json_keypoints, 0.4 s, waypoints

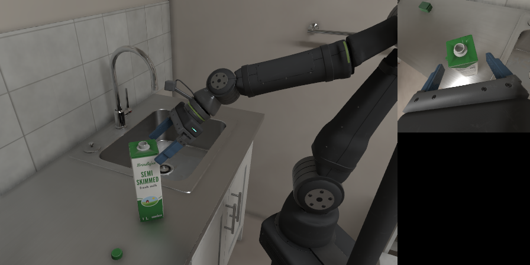R 186 386 388, 8 76 -64, 99 -10 0, 100. Camera -414 509 783, 80 -32 -50, -36 -93 0
{"arm": {"points": [176.6, 294.4, 464.8, 126.5, 392.4, 387.9, 246.1, 379.8, 388.1]}}

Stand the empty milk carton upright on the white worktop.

{"arm": {"points": [170.9, 246.9, 507.1, 120.6, 344.6, 429.9, 240.3, 332.1, 429.9]}}
